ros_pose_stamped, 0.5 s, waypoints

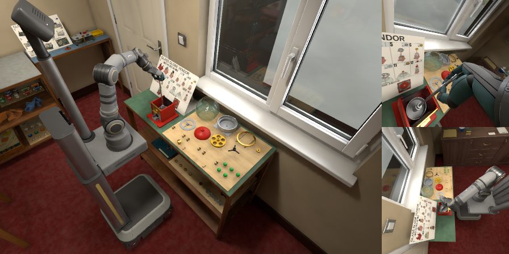R 456 114 1113, 18 11 -98, 45 -90 -2, 0, tips 15 29 90, 16 45 92, 6 38 53. Base. Camera -182 -845 1920, 47 49 -74, 73 -69 0
pose: {position: {x: 0.4561, y: 0.1144, z: 1.1131}, orientation: {x: -0.968, y: -0.226, z: -0.100, w: 0.032}}
gripper: {position: 0.0000}
thumb: {thumb_x: 0.0149, thumb_y: 0.0294, thumb_z: 0.0896}
index: {index_x: 0.0156, index_y: 0.0454, index_z: 0.0923}
middle: {middle_x: 0.0056, middle_y: 0.0378, middle_z: 0.0528}
base: {forward: 0.0000, left: 0.0000, turn_left: 0.000}

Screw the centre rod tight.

pose: {position: {x: 0.4567, y: 0.1157, z: 1.1131}, orientation: {x: -0.994, y: -0.031, z: -0.108, w: 0.002}}
gripper: {position: 0.0070}
thumb: {thumb_x: 0.0146, thumb_y: 0.0241, thumb_z: 0.0896}
index: {index_x: 0.0150, index_y: 0.0525, index_z: 0.0916}
middle: {middle_x: 0.0056, middle_y: 0.0368, middle_z: 0.0553}
base: {forward: 0.0000, left: 0.0001, turn_left: 0.000}
